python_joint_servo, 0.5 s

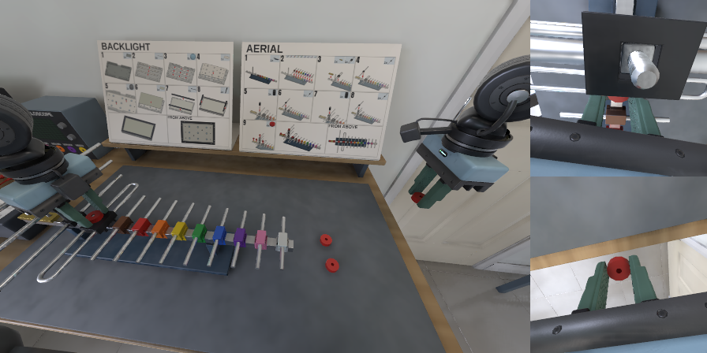R joints 143 55 -101 106 -75 94 -39, 489 -290 153, 1 0 -100, 100 -1 1, 26. L joints 135 81 -93 122 98 -99 -58, 399 398 116, 1 0 -100, 99 -17 1, 27. Torso joints 370. Base. Camera 211 8 429, 74 7 -67, 10 -99 0
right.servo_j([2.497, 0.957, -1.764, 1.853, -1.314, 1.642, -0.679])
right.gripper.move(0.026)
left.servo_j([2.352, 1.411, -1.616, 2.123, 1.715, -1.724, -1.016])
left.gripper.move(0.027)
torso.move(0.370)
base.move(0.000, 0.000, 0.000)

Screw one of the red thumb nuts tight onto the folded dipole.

right.gripper.move(0.000)
left.servo_j([2.338, 1.411, -1.602, 2.122, 1.715, -1.724, -1.198])
left.gripper.move(0.000)
